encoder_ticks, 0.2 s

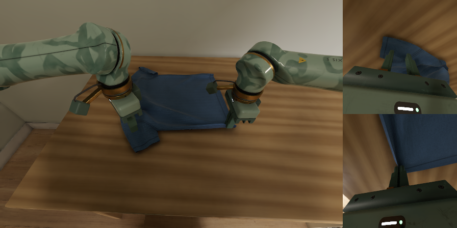R joints 111 41 -98 110 -120 101 -56, 507 -170 824, -1 0 -100, 100 6 -1, 2. L joints 106 38 -84 119 132 -116 69, 459 134 870, -1 -1 -100, 77 63 -1, 32. Torso joints 174. Base. Head 3 50. Camera 222 4 1200, 64 3 -77, 5 -100 0
3308,2518,930,3301,683,3199,1408,2,3260,2486,1090,3403,3550,723,2833,32,174,0,0,2048,2081,2616

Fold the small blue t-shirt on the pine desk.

3308,2518,930,3301,683,3199,1407,0,3242,2466,1085,3440,3527,735,2833,32,174,0,0,2048,2079,2615
